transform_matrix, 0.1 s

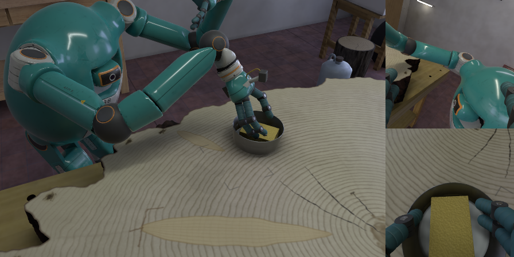R 695 -129 1047, 63 -6 -77, -10 -99 0, 68, tips 0 -43 145, 12 40 146, -12 44 146. L 357 122 1212, -40 -91 -7, -87 36 34, 126, tips 0 75 145, 12 -74 147, -12 -74 147. Camera 769 -841 1583, -28 73 -63, 93 36 0
right matrix: 0.769 -0.101 0.632 0.695 -0.081 -0.995 -0.061 -0.129 0.634 -0.004 -0.773 1.047; gripper: 0.068; thumb: 0.000 -0.043 0.145; index: 0.012 0.040 0.146; middle: -0.012 0.044 0.146
left matrix: 0.281 -0.871 -0.403 0.357 -0.196 0.359 -0.912 0.122 0.939 0.336 -0.069 1.212; gripper: 0.126; thumb: 0.000 0.075 0.145; index: 0.012 -0.074 0.147; middle: -0.012 -0.074 0.147

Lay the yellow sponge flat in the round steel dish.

right matrix: 0.762 -0.101 0.640 0.679 -0.078 -0.995 -0.065 -0.128 0.643 -0.001 -0.766 1.077; gripper: 0.065; thumb: 0.000 -0.041 0.146; index: 0.012 0.041 0.147; middle: -0.012 0.040 0.147
left matrix: 0.281 -0.871 -0.403 0.357 -0.196 0.359 -0.913 0.122 0.939 0.336 -0.070 1.212
